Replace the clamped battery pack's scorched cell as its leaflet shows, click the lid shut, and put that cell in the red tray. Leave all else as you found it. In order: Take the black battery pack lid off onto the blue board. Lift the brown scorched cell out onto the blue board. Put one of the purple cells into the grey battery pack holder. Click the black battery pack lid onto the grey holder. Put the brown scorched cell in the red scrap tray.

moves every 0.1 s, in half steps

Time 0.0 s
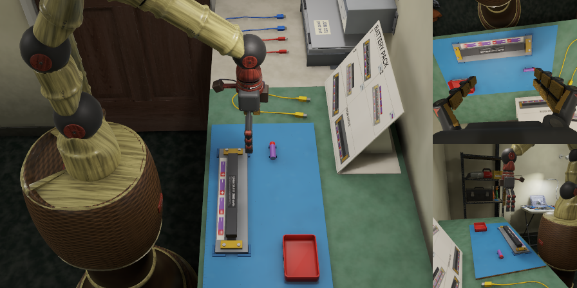C547 R502766509500600500510500600132e414638508

R497498497500500500460
R492506494500508500460
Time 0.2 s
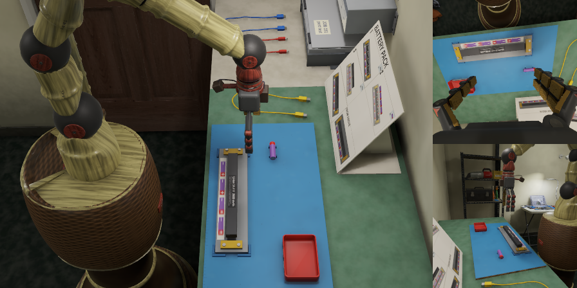C547 R502766509500600500510500599132e414638508

R486518489500520500460
R479530481500536500500
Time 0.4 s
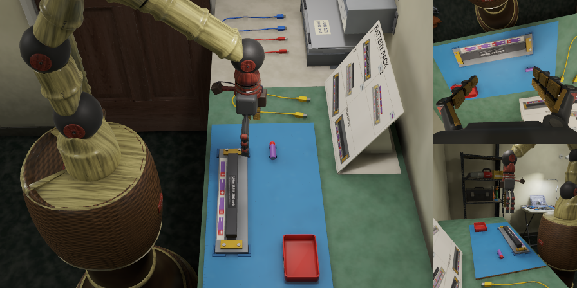C547 R501769507500600500520500598124e414639507

R473538476500550500460
R472540477500558500460
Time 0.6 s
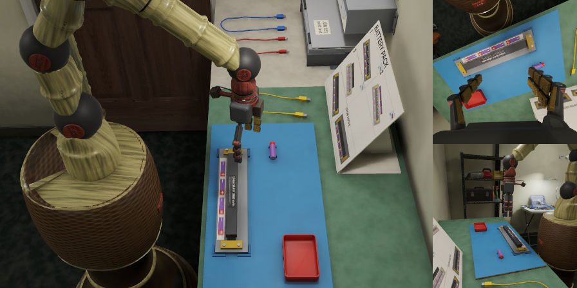C547 R498774505500600500540500592107e415639507

R473540479500560500460
R476538479500560500460
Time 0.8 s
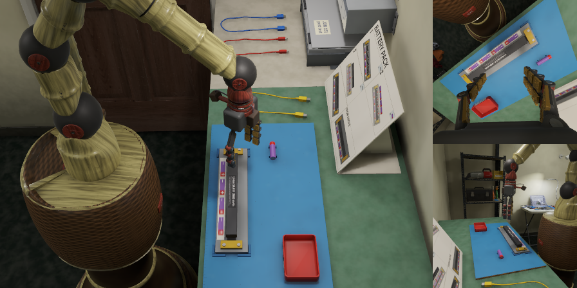C547 R496778503500600500556500583093e416640506

R478536480499560499460
R477536483499560499464
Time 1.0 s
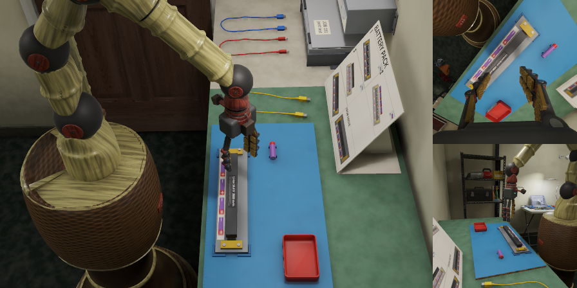C547 R493783501500600500577500564070e417641505

R477538483500558500500
R480540483500558500500
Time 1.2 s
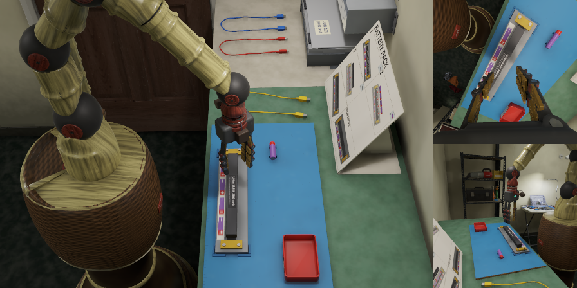C547 R491788499500600500589500545052e418642505

R482544484500560500500
R485546487500558500500
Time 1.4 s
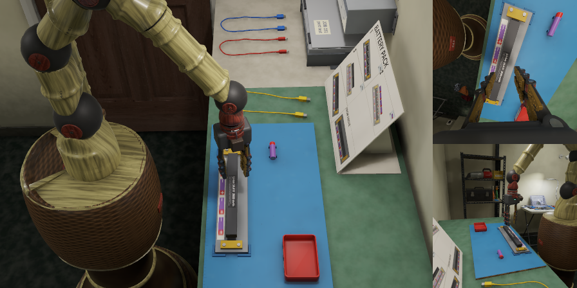C547 R490792498500600500596500529048e421643504

R486546489500552500500
R487538490499540499500
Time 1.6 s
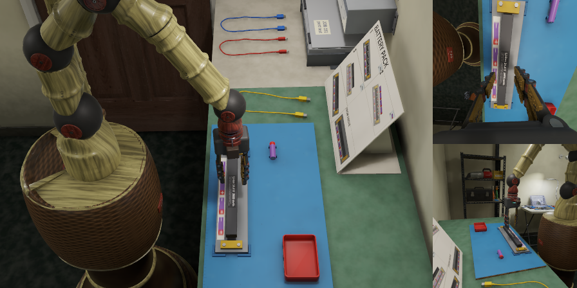C547 R489797497499600501600501509048e424645503

R490526493499524499500
R493514496500512500500
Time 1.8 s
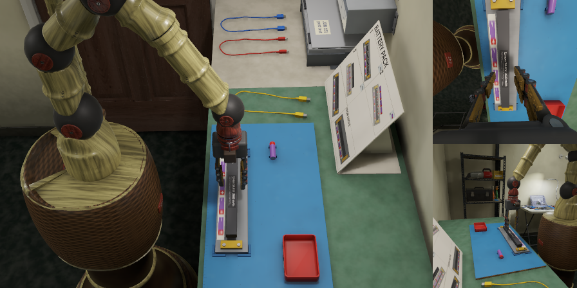C547 R488801496500600500600500498048e426646503

hold
R499498499
hold
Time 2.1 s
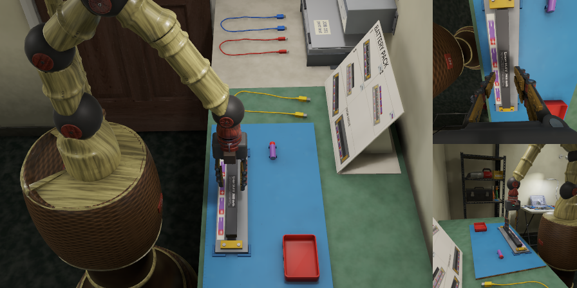C547 R488802496499600500600501497048e427647503

hold
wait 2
R496494499
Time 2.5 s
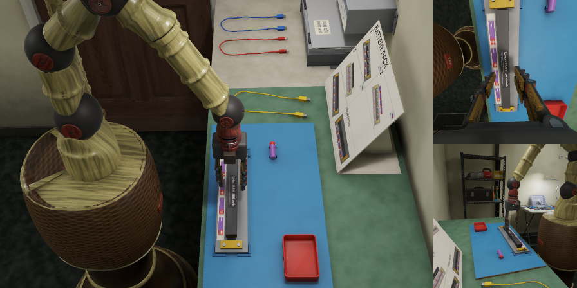C547 R488802496499600500600501497048e427647503

hold
hold
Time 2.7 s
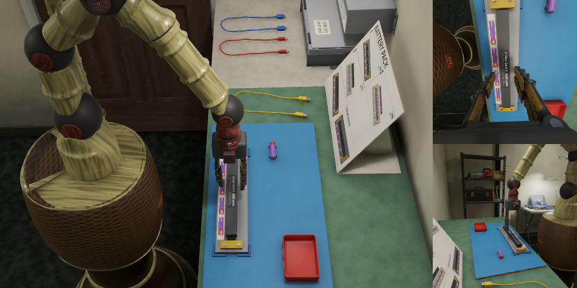C547 R488801496500600500600500497048e426647503

hold
R499500499
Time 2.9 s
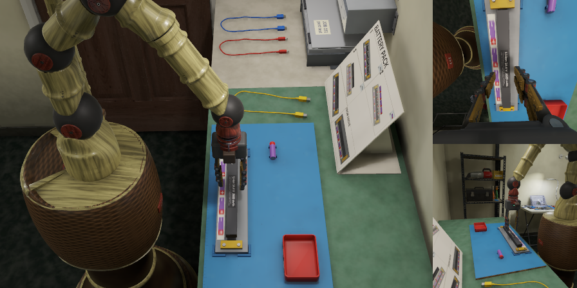C547 R488801496499600500600501497048e426647503

R499516499
R499534499500500497500
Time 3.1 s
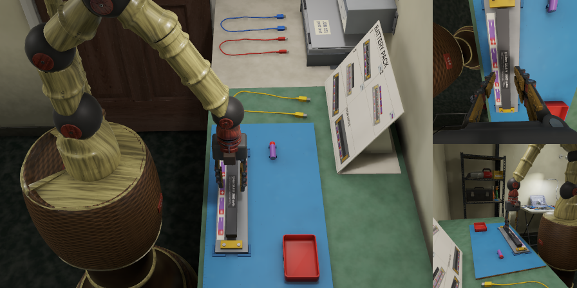C547 R488804496500600500600500497048e428647503

R499540499
R497536497
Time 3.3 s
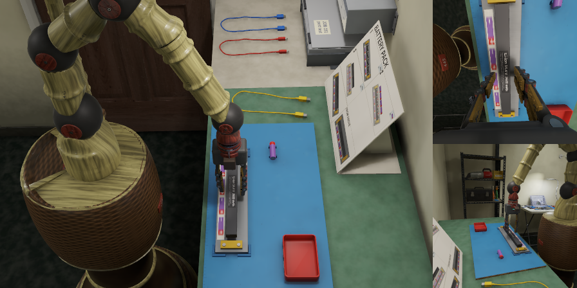C547 R488809496500600500600500497048e431650502

R497526497
R499516499500500500460
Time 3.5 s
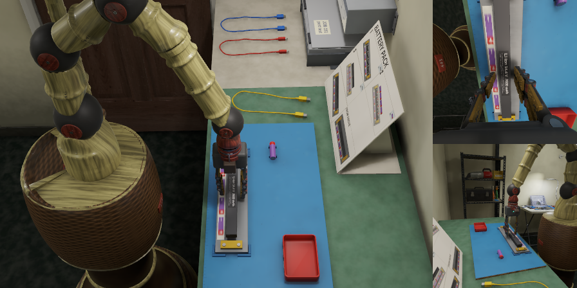C547 R488811496500600500600500497048e434651502

R499508499500500500460
R499502499500500500460
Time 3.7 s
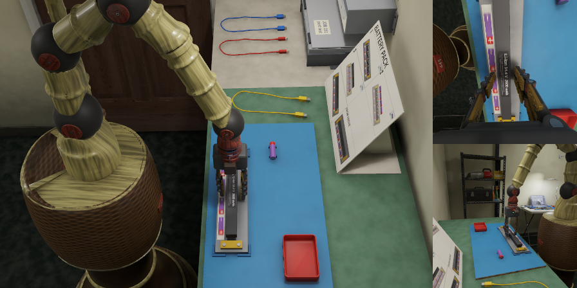C547 R488813496500600500600500497048e435652502

hold
R497498500
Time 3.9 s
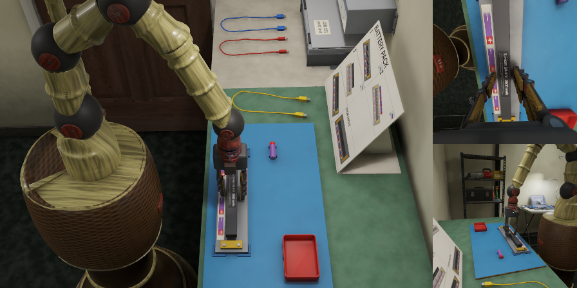C547 R488813496500600500600500497040e435652502

R497498500501500499460
R499498499501500499463
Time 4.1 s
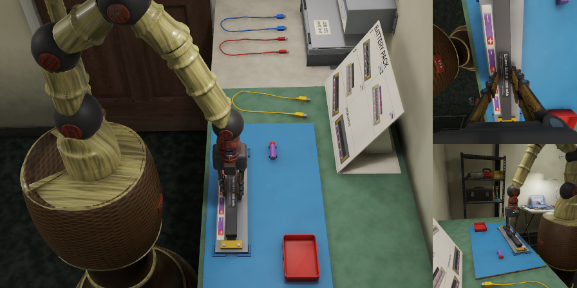C547 R488813496500600501600500497030e435652502

hold
hold
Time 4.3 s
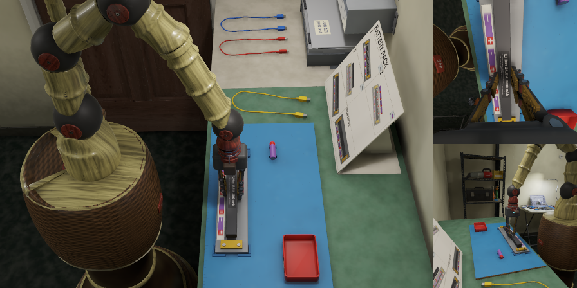C547 R488813496500600501600500497029e435652502

hold
hold
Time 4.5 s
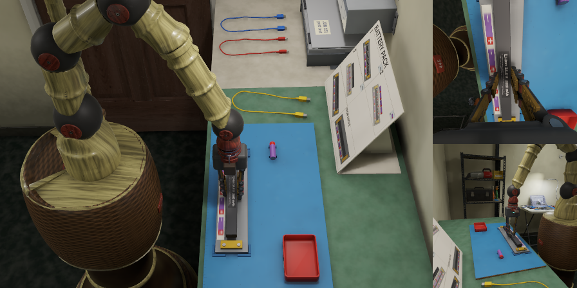C547 R488813496500600501600500497029e435652502

R499488499
R499478499
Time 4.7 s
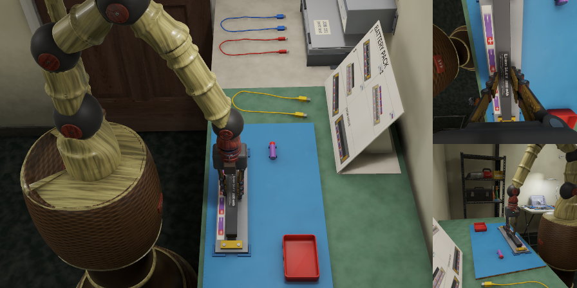C547 R488812496500600501600500497029e435652502

R500464497
R504462496
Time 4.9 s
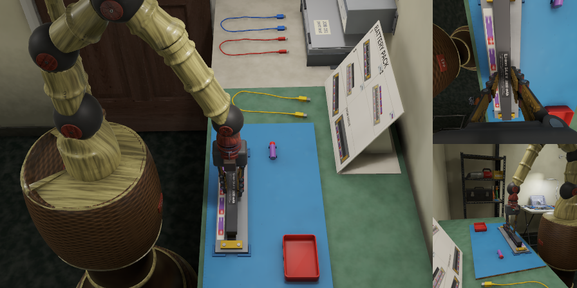C547 R488808496501600501600499497029e432650502

R521470493
R542484492
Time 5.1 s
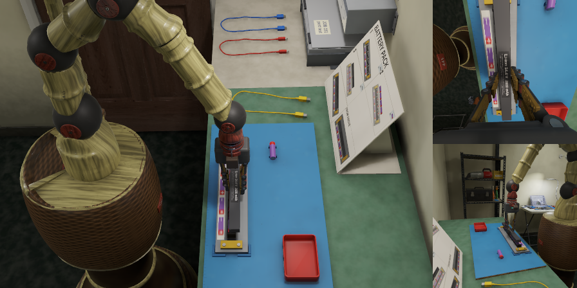C547 R491805495501600501600499497029e431649502

R564492488
R575498485
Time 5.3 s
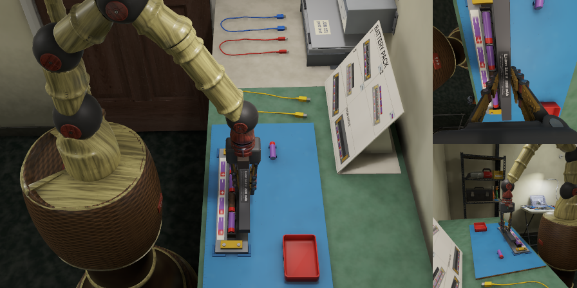C547 R499805494500600501600500497029e435651501

R571504486
R555514490
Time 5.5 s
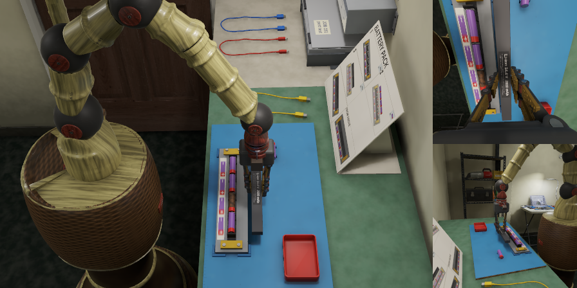C547 R505806493499600501600501497029e441653500

R533530493
R513540496
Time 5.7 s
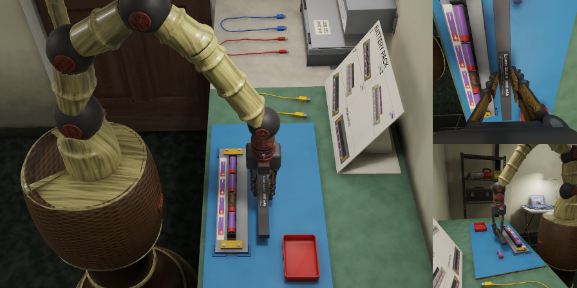C547 R510809492500600501600500497029e445656500

R500538497
R499528499
